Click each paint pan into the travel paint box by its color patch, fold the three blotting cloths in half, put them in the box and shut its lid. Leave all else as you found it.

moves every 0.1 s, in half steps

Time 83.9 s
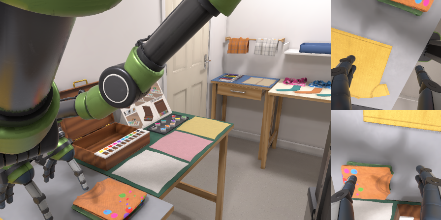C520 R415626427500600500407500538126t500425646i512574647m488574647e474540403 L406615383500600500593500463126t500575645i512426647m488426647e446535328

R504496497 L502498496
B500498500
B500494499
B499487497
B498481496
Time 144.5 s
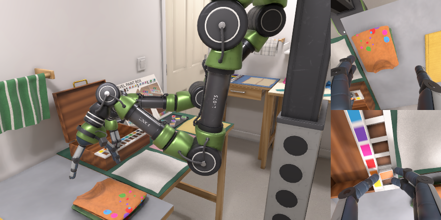C520 R432640510494599491577499437029t500476645i512527647m488518644e535580510 L440614429500600500420500440126t500575645i512426647m488426647e527601423

Rm500499500
hold
hold
R503494500503496500500
R504490502506492497500
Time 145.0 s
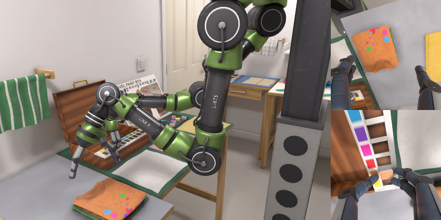C520 R432640510494599492578499437029t500476645i512527647m488517644e535580510 L440614429500600500420500440126t500575645i512426647m488426647e527601423

R504486502509490495500
R504484502510490493500
R504484499510490493500t500499500m500503501
R504486499512490495500i500499499m500505501
R503488500507492496500i500499500m500505502
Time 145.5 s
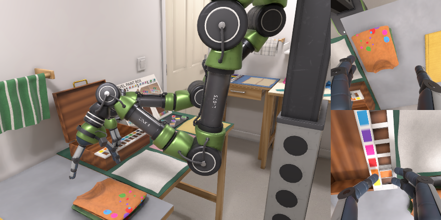C520 R432637511499600498582500443031t500475645i512526647m488519644e534579509 L440614429500600500420500440126t500575645i512426647m488426647e527601423

Rm500504502
Rt500499500m500504501
R504498502m500503501
hold
hold
Rt500507500i500491499m500492500
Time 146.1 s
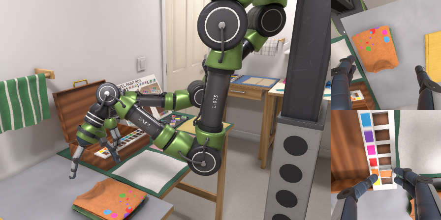C520 R432637511500600500583500444034t500474645i512526647m488525646e534578508 L440614429500600500420500440126t500575645i512426647m488426647e527601423

Rt500511500i500487499m500488500
Rt500511500i500487499m500488500
Rt500503500i500499500m500499500
Rt500503499i500497499m500497499
Rt500502500i500497500m500497500
Rt500504500
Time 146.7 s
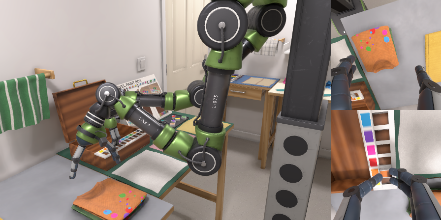C520 R432637511500600500583500444012t500485645i512514646m488514646e534578508 L440614429500600500420500440126t500575645i512426647m488426647e527601423

Rt500503501i500497501m500497501
Rt500501500i500499500m500498500
Rt500506498i500495498m500494498
Rt500502499i500498499m500498499
Rt500504499i500496499m500496499
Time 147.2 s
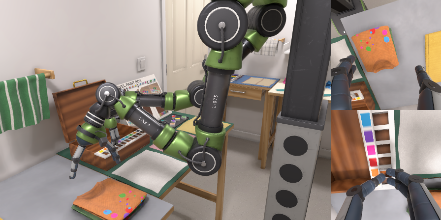C520 R432637511500600500583500444000t500491644i512508645m488508646e534578508 L440614429500600500420500440126t500575645i512426647m488426647e527601423

Rt500497501i500503501m500502501
Rt500498501i500502501
hold
Rt500499501
hold
R503500500
R503502500
R503504500
R503504500
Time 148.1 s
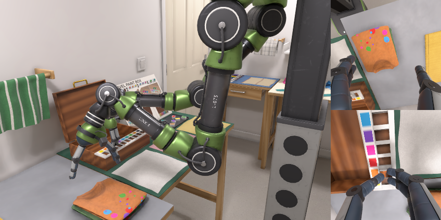C520 R432637511500600500583500444005t500488646i512510646m488510647e534578508 L440614429500600500420500440126t500575645i512426647m488426647e527601423

R501504501
R501504501
R503504500
R503506500
R503508500
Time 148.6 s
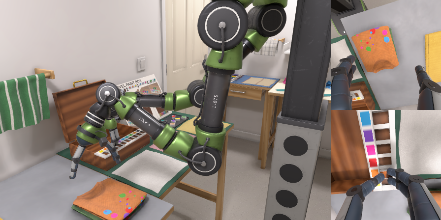C520 R432638511500600500583500444005t500489645i512510646m488510647e533578508 L440614429500600500420500440126t500575645i512426647m488426647e527601423

R503510500
hold
R503512500500500500500
R504514502
R504516502i500500501
R506518500
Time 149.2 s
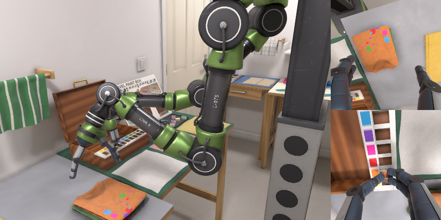C520 R432638511499600500583500445005t500489645i512511646m488511646e533578508 L440614429500600500420500440126t500575645i512426647m488426647e527601423

R506520500
R504520499t500499501
R503522500
R503524500m500500501
R500500500500500500500t500498501i500499501
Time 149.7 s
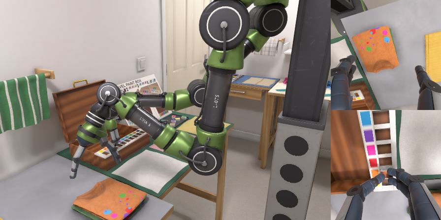C520 R432638511499600500583501445005t500489645i512511646m488511646e533577508 L440614429500600500420500440126t500575645i512426647m488426647e527601423

R503500500
hold
hold
hold
Rt500501500
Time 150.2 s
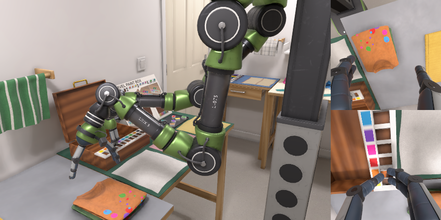C520 R432638511500600500583500445006t500488646i512510647m488510647e533578508 L440614429500600500420500440126t500575645i512426647m488426647e527601423

R506500500t500497500i500503500m500503500
R506490500t500489500i500513500m500514500
R508478506t500484499i500520499m500521499
R526468534500502500500m500516499
R548466570500504500500t500493500i500508500m500507500
